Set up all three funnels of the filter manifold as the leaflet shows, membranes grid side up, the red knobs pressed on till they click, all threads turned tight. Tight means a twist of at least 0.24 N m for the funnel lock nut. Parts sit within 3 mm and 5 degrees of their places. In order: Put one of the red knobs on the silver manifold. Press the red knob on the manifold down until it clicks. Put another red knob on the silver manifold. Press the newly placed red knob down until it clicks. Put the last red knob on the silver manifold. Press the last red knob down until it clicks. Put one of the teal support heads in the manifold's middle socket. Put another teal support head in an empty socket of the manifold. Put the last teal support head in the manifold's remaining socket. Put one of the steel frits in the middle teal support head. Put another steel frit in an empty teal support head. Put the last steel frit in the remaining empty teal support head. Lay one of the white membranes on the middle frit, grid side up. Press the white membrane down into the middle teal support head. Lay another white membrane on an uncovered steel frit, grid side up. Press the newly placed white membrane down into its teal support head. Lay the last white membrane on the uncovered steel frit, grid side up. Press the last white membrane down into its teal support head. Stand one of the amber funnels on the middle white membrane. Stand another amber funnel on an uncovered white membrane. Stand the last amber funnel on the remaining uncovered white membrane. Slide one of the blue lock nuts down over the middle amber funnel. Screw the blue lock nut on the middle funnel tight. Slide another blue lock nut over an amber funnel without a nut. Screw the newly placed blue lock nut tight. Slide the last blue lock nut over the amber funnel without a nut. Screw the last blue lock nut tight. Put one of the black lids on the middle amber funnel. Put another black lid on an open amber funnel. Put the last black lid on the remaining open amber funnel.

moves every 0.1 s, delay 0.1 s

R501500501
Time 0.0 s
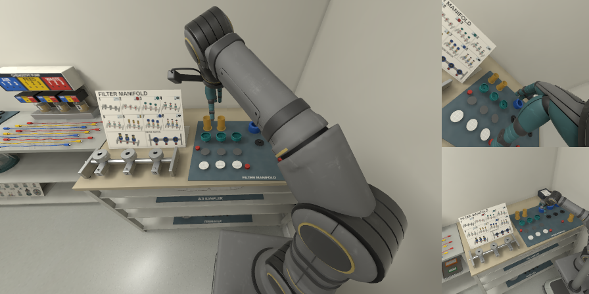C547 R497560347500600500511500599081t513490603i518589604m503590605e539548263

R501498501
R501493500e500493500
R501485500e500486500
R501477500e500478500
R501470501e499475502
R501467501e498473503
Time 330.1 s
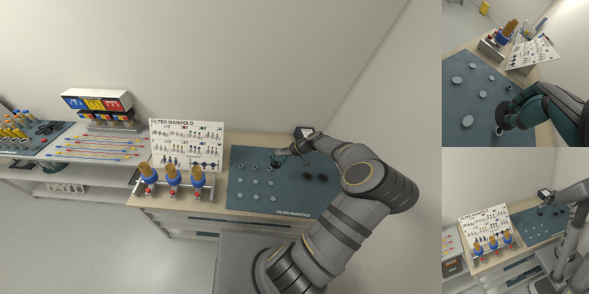C547 R570645363500600500409500541011t512527605i518550606m503551605e578566285

R452452494500495500500
R445461494500494500500
R439471494500493501500
R435480493499493501500
R433488492499492501500
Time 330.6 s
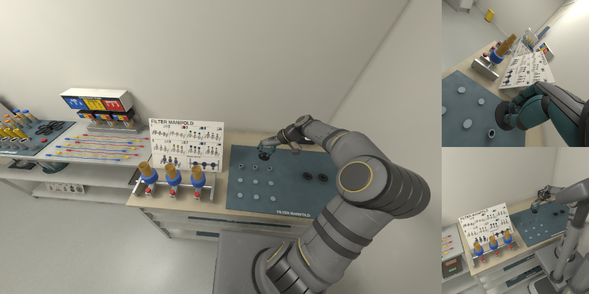C547 R547629360500600500406500533010t512527604i518550606m503550605e567557280

R431494492500492500500
R430498492500492500500
R430499492500493500500
R431499492500493501500
R431499492500493501500
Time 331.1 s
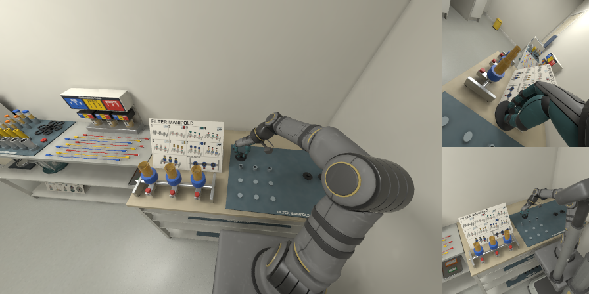C547 R519628357500600500403500523010t512527604i518550606m503550605e559555281

R431499492500492501500
R431499492500492500500
R431499492500492500500
R431498492500493500500
R431498492500493501500
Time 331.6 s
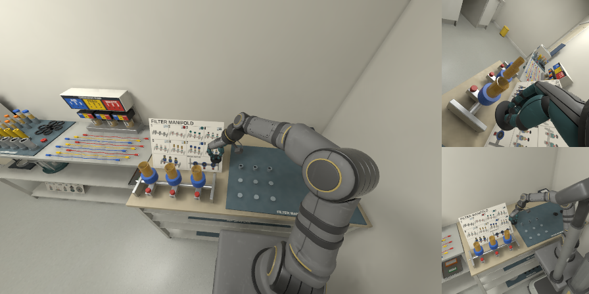C547 R490627353501600500401501512010t512527604i518550606m503550605e552557288

R431498492500493501500
R431499492501493501500
R431499492501492500500
R432499492501492500500
R433499492500493501500
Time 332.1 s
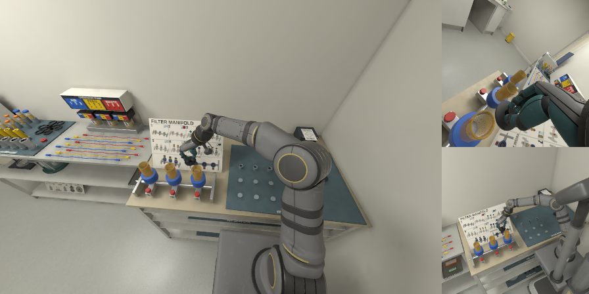C547 R459627349501600500400501500010t512527604i518550606m503550605e540563297

R440499493500494501500
R451499494500495501500
R468499496
R483499498
R494499499
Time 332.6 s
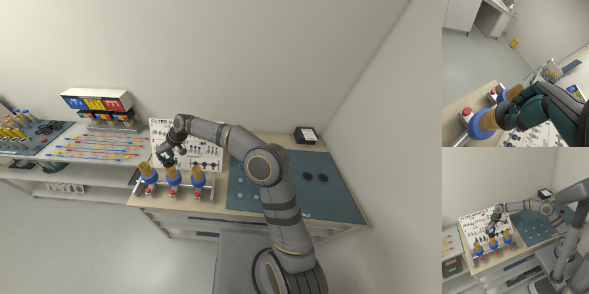C547 R443627347500600500400500495010t512527604i518550606m503550605e528570301

hold
hold
R501499500
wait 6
R503499500
hold
hold
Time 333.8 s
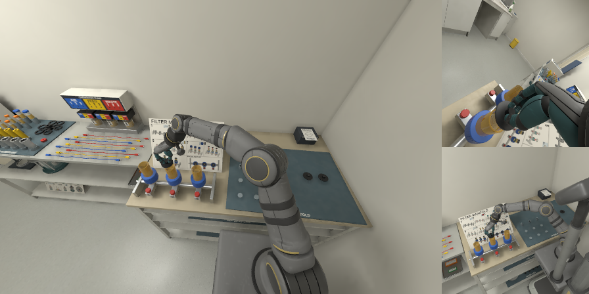C547 R443627347500600500400500495010t512527604i518550606m503550605e528570301

hold
hold
R502506501
R502513502499499499500
R502517503
R501516502
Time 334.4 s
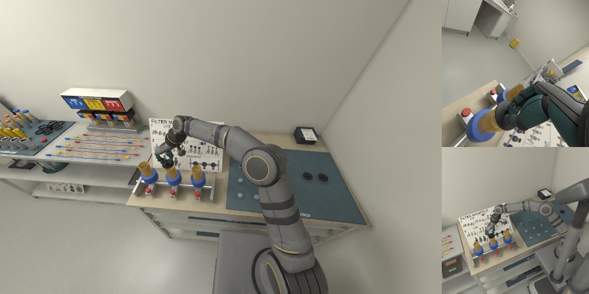C547 R443631348501600499400501494010t512527604i518550606m503550605e528571302

R501513501
R501511500t501507498m500500501
R501508500
hold
hold
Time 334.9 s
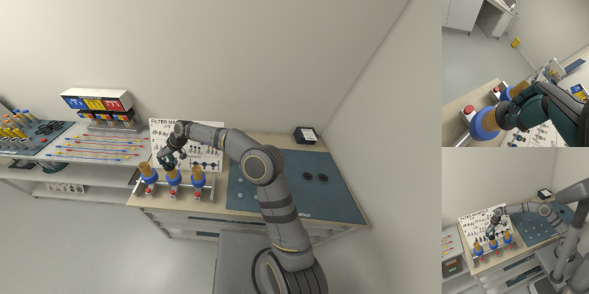C547 R443634348501600499400501494010t512528604i518550606m503551606e528573304

hold
R501499500t501503499i500497499
Rt501500500i500499500
R501498500t500499500i500501500m500501500
R502496500t500499500i500502500m500502500
R504487500500501501500t500498500i500503500m500503500
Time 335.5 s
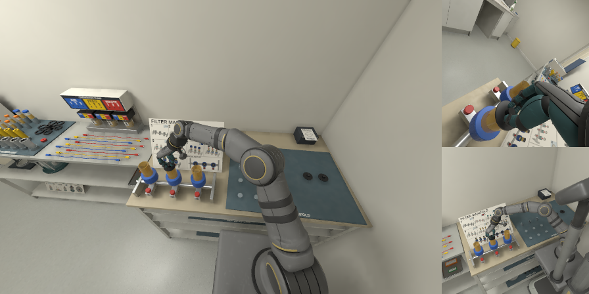C547 R443634348501600499400501494013t512526604i518552606m503552606e528573303

R510479501500502501500t500497500i500503500m500504500
R528479503500506500500t500493500i500508500m500508500
R548486505500509500500
R562495506500512500500
R568502506500514500500
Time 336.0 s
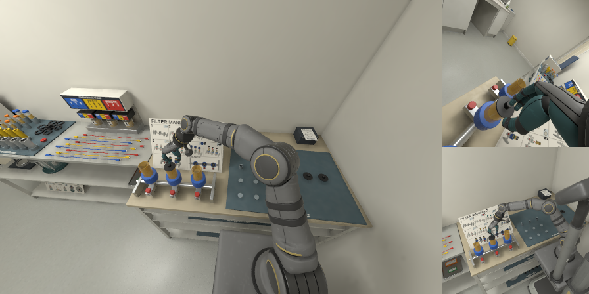C547 R455628349500600499400500503028t512520604i518560606m503560606e537565299

R570506506500514500500
R570507506500514500500
R571507506500514500500
R570506506499514499500
R570507506499514499500
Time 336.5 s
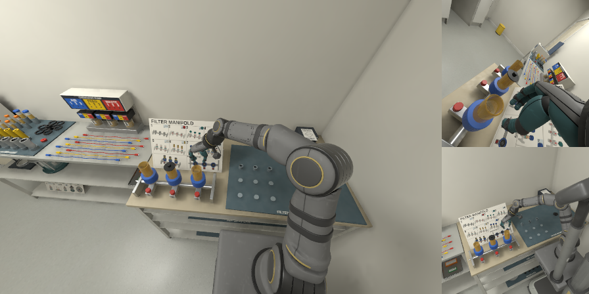C547 R483631352499600500403500523029t512519604i518560606m503560606e550557288

R570507506499514499500
R570507507500514500500
R570507507500514500500
R569507507500514500500
R570507506500514500500
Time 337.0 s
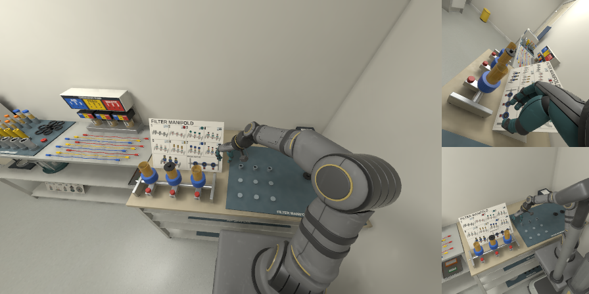C547 R511634355499600500409500542029t512519604i518560606m503560606e556553279

R570507506500514499500
R570507506500514499500
R569507506500514499500
R569507507500514500500
R569507507500514500500
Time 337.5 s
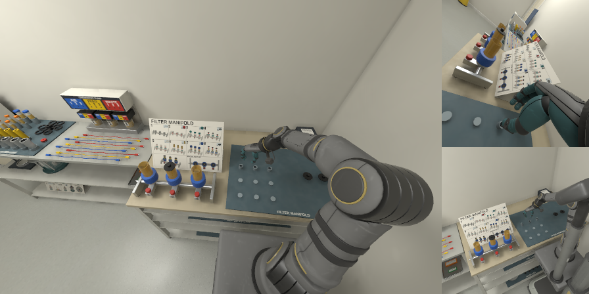C547 R542637358500600500420500561029t512519604i518560606m503560606e561553276

R570507507500514500500
R570507506500514500500
R570507506500514500500
R569507506500514499500
R569508507500514499500
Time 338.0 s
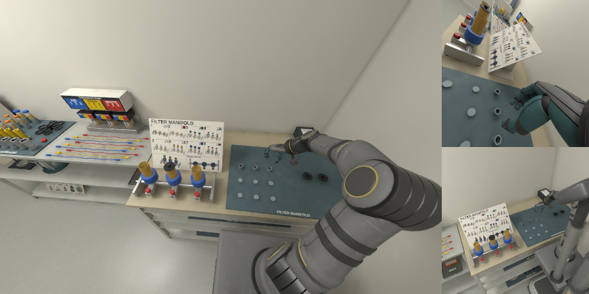C547 R568640360499600500433500574029t512519604i518560606m503560606e570556277

R569508507500514499500
R569510507500514500500
R569512506500514500500
R568515506500514499500
R567518506500514499500
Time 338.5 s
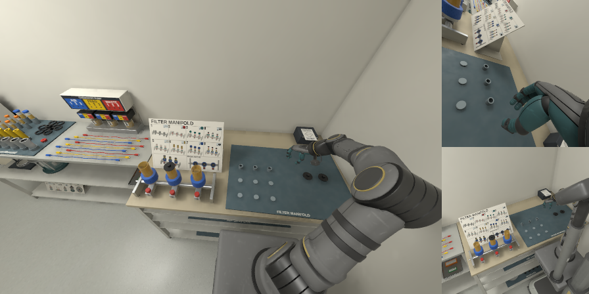C547 R599645363499600500450500587029t512519604i518560606m503560606e580564280

R565522506500513499500
R562529506500513500500
R558536506501512500500
R548545505501510499500
R537550503500508499500
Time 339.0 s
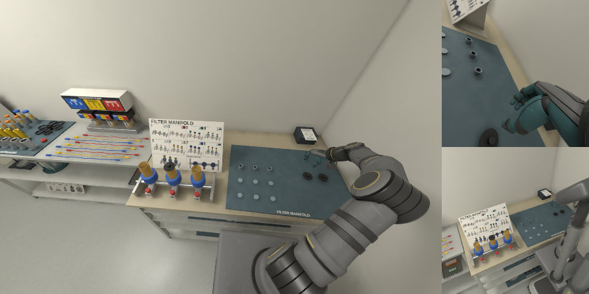C547 R622658366499600500465500594029t512519604i518560606m503560606e590578285

R522547502
R512538501
R504524501
hold
hold
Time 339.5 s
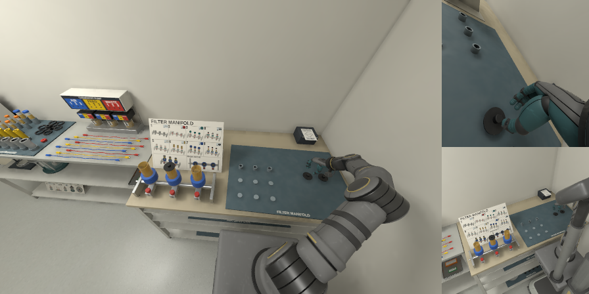C547 R627671366500600500468500595029t512519604i518560606m503560606e595588288

hold
R500500500
R500500500
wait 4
R498500500
hold
hold
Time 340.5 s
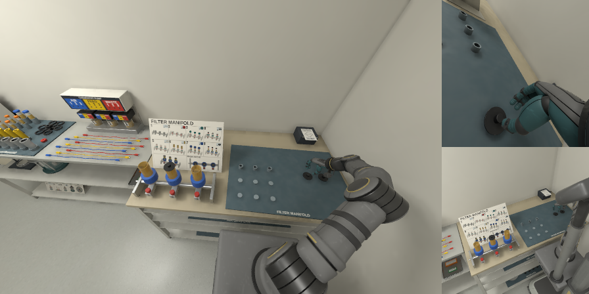C547 R626671366500600500468500595029t512519604i518560606m503560606e595587288

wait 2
R500504499
R500509497
R501515497
R501519497
R501520499
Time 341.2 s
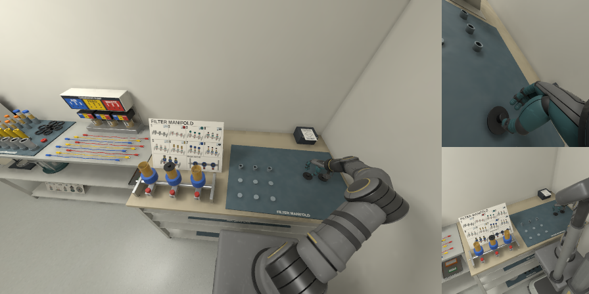C547 R626675365500600500468500595029t512519604i518560606m503560606e596589288

R500518499
R499512500
hold
hold
hold
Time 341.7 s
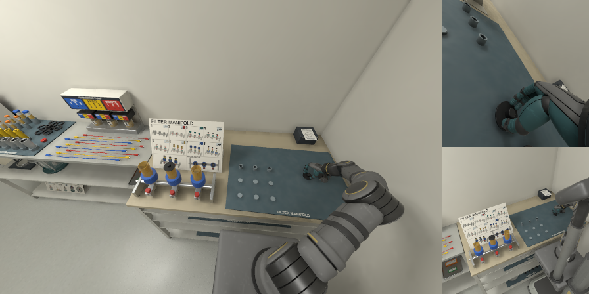C547 R626680365500600500468500595029t512519604i518560606m503560606e597592289

hold
Rt500506500i499493499m500493499
Rt500511500i499488499m500488499
R500499500t501503499i500497499m500498499
Rt501505499i500497499m500499499
Rt500503500i500497500m500496500
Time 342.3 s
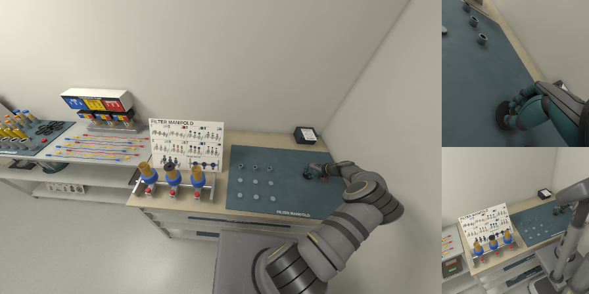C547 R626680365500600500468500595015t513526604i518553605m503554605e597592289

Rt500502501i500498501m500496501
Rt500498501i500501501m500496501
Rt500502499i500500499m500501499
Rt500505498i500498499m500500499
Rt500503499
R498495500t500503500i500497500m500498500
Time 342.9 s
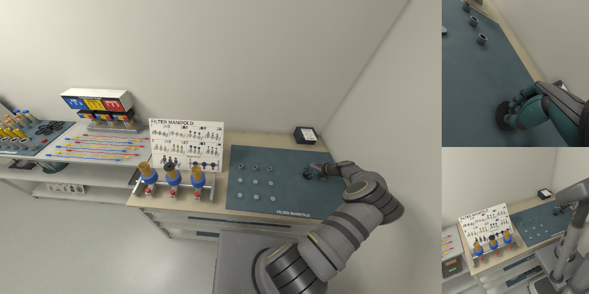C547 R626680365500600500468500595011t513528604i518551605m503551605e597592288

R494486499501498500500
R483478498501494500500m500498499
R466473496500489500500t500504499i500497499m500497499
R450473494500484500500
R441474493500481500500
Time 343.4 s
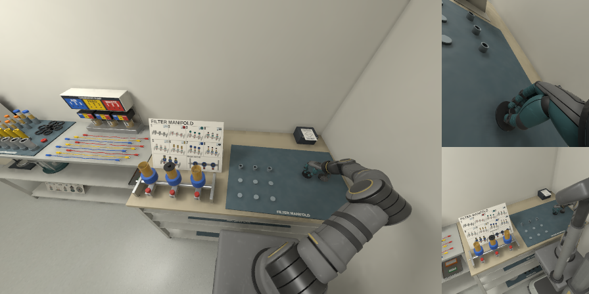C547 R617672364500600500459500591010t513527605i518550605m503550605e594584286

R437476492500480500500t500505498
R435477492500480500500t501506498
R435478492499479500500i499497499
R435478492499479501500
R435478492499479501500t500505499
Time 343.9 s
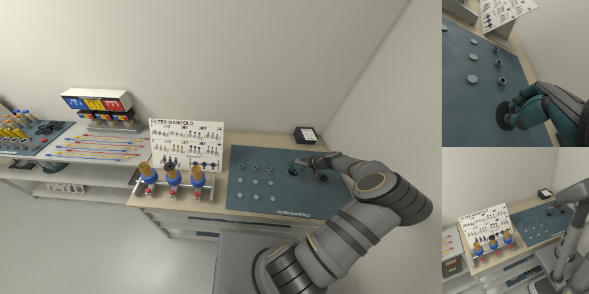C547 R594663361501600501437500578010t513528604i518550605m503550605e587571283

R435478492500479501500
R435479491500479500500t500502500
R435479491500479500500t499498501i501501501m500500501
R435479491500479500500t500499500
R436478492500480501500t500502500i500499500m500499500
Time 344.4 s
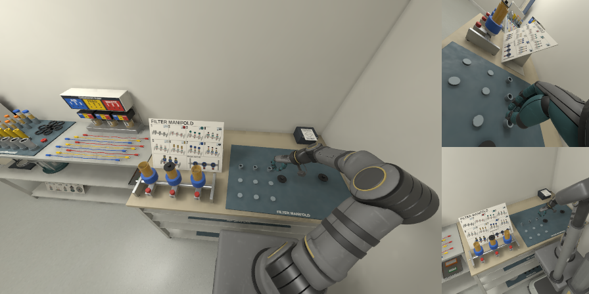C547 R565654357501600501415500553004t513532604i518548605m503548605e578563281

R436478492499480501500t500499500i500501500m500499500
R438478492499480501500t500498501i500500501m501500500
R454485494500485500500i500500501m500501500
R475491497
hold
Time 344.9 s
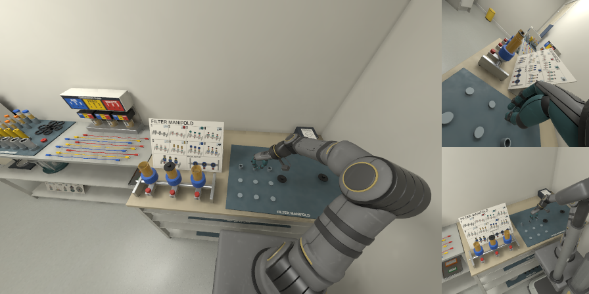C547 R544647354500600500405500532005t513530604i518548606m503548605e571559282

hold
hold
R509505501500503500500t500497500i500504500m500503500
R519510502500506500500t500491500i500510500m500509500
R534518504500511500500t500489500i500511500m500511500
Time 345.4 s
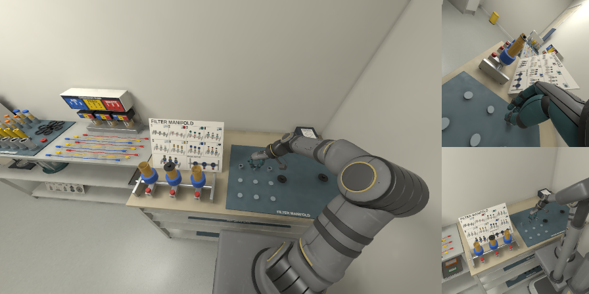C547 R545647354500600501406500534012t513527605i518552606m503552605e572559282

R545524506500515500500m500508500
R554529507500518500500
R557531508500519500500
R558532508500520500500
R558532507499519500500
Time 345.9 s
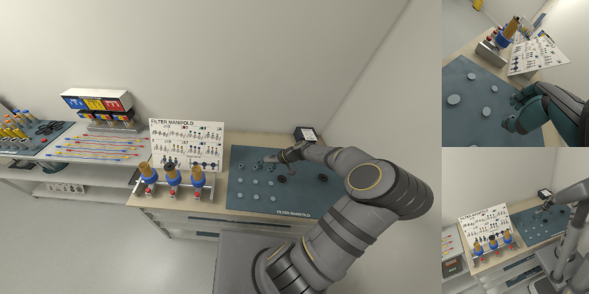C547 R563657357500600500415500552028t513519604i518559606m503560605e580565283

R557531507499519500500
R555530506500518500500
R546525505500516500500
R535519504500512500500
R520511503500507499500
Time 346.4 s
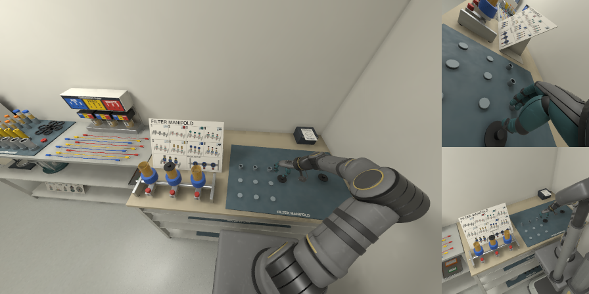C547 R584669359499600500431500572028t513519604i518559606m503560605e588574284

R510505502
hold
hold
hold
hold
hold
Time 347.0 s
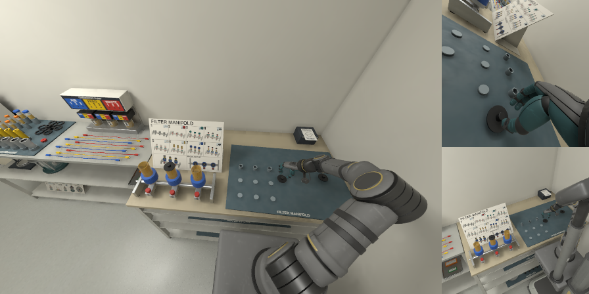C547 R588671360500600500434500575028t513519604i518559606m503560605e589575285

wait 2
R500508500
R500517500
R500524501
R500524501
R500517501
R500509500
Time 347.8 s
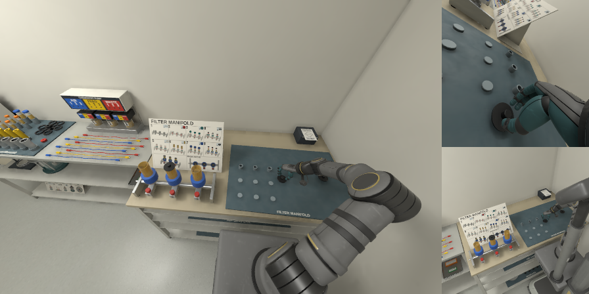C547 R588678360500600500434500575028t513519604i518559606m503560605e591580287

hold
hold
hold
Rt500503500i500496500m500497500
Rt500509500i500493500m500492500
Rt500511500m500489500
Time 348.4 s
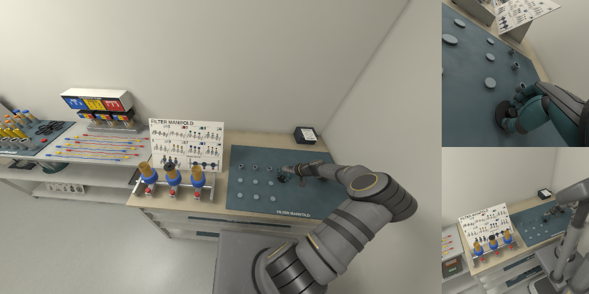C547 R588680360500600500434500575018t513524605i518555606m503555605e592581287

Rt500505500i500493500m500495500
Rt500505500i500494500m500495500
Rt500502499i500497499m500499500
R500498500t500505498i500497498m500499499
R499489500t500507498i500495498m500497499
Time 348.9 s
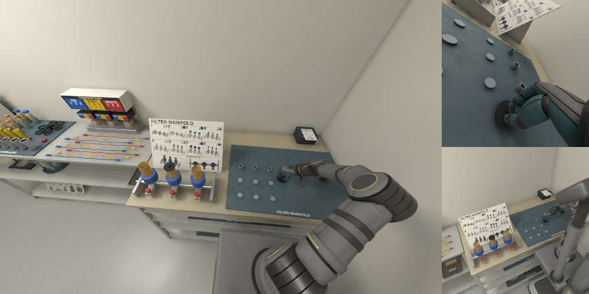C547 R588680360500600500434500575010t513528604i518551605m503550605e592581287

R496478500500499501500
R485464498500496501500t501506499
R473456497500491500500t501505499
R459455495500487500500m501498499
R449459494500483500500
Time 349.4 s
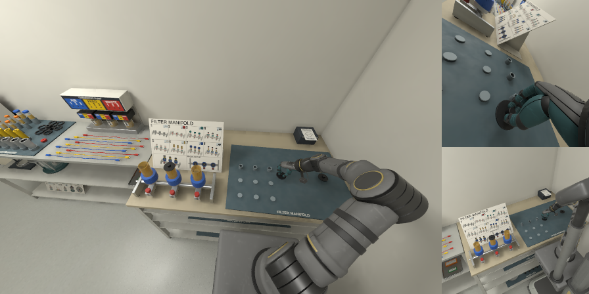C547 R579665359500600500427500568009t513528605i518550606m503549605e586572284

R442465493500481500500t501506498
R439470492500480500500t501507498
R437473492500479500500
R436475492500479501500t501506499i499496499
R436476492500479501500
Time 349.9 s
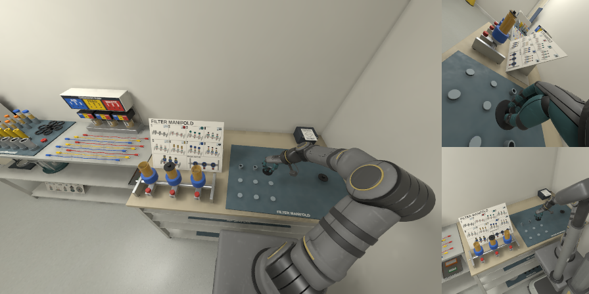C547 R554653356500600500410500545010t513528605i518551606m504549605e577563282

R436476492500479501500
R437476492500479500500
R436476492500479500500
R436476492499479500500
R436476492499479501500
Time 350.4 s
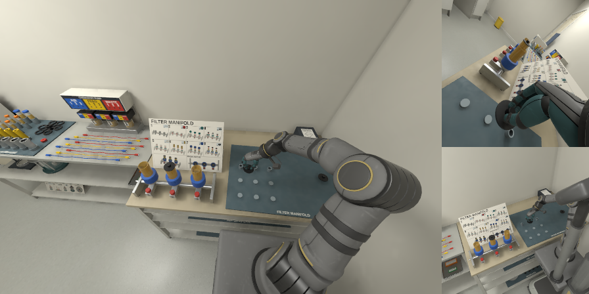C547 R530644353500600500402500519010t513528605i518551606m504549605e568559284

R437476492500479501500
R437475493500479501500
R436475492500479500500
R436475493500479500500
R436476492500480500500
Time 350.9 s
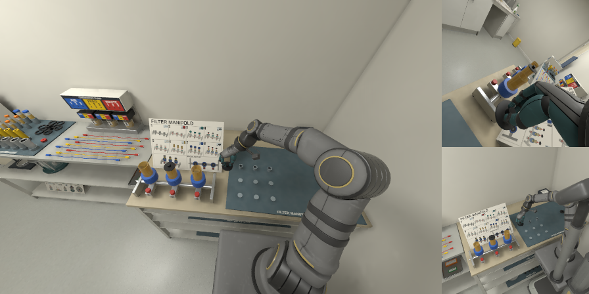C547 R504634350500600500401500489010t513528605i518551606m504549605e560559289

R436476492500480501500
R437477492500480501500
R440480493500480501500
R451489494500484500500
R465499496500488500500
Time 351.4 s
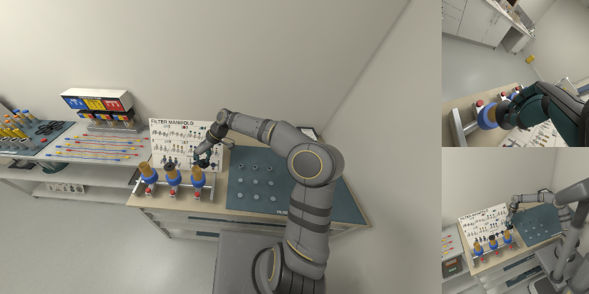C547 R477626346500600500408500460010t513528605i518551606m504549605e550565299

R481503497t500507498i500495499
R492503499m500499500
R498500500501499501500t500506498i500496499
R500500500
Rm500498499
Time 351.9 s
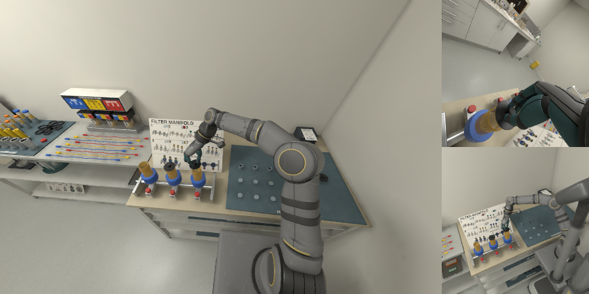C547 R474627346500600500410500457010t513528605i518551606m504550606e546567301

hold
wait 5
R502499500
hold
hold
hold
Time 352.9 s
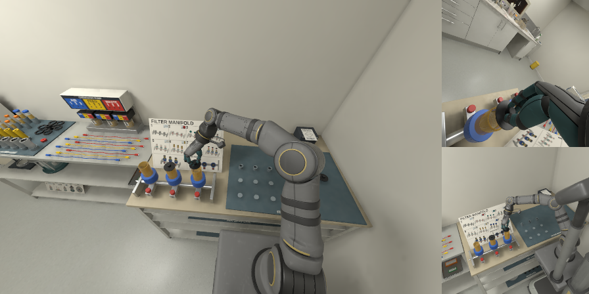C547 R474627346499600500410500457010t513528605i518551606m504549606e547567301

R502507500
R503514500499500501500
R503518500
R502517500t502506499
R501514500500500500500
